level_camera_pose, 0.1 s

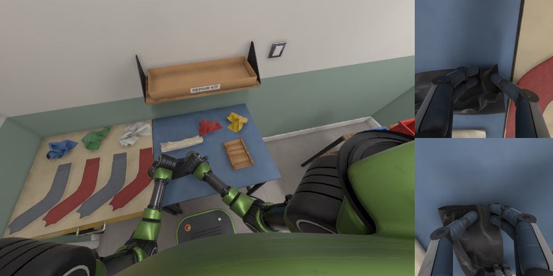R -79 872 327, 0 100 -1, 23 -1 -97, 21, tips 0 -20 145, 12 18 146, -12 18 146. L -258 872 258, 1 100 0, -100 1 -9, 22, tips 0 21 145, 12 -18 147, -12 -18 146. Base. Camera 1669, 0 85 53, 100 0 0
R480718332500600499523499403021t500500500i500500500m500500500 L435718314501600500400501491022t500500500i500500500m500500500 B500500500

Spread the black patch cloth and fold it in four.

R480718333500600498523498403012t500504500i500495500m500495500 L436719314501600500400501491015t500497501i500505500m500505500
